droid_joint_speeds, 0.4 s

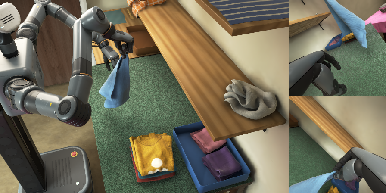R joints 82 71 -38 123 81 -100 61, 520 -142 423, 3 -5 -100, 100 9 2, 0, tips 14 43 124, 24 54 126, 6 45 64, -14 43 57. L joints 73 93 -82 130 113 -25 -20, 496 149 138, 3 -23 -97, -51 83 -21, 27, tips 17 -17 124, 26 -76 125, 6 -44 75, -13 -40 66. Torso joints 572. Base. Camera 340 -1093 1070, 20 71 -68, 96 -28 -2

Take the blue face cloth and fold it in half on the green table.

[-0.25, 0.07, -0.06, 0.23, -0.14, 0.11, 0.28, 1.00, 0.000, 0.000, 0.000, 0.000, 0.000, 0.000, 0.000, 0.000, 0.000, 0.000, 0.000, 0.000, 0.00, 0.00, 0.00, 0.00, 0.00, 0.00, 0.00, 0.72, 0.000, 0.000, 0.000, 0.000, 0.000, 0.000, 0.000, 0.000, 0.000, 0.000, 0.000, 0.000, 0.000, 0.000, 0.000, 0.000]
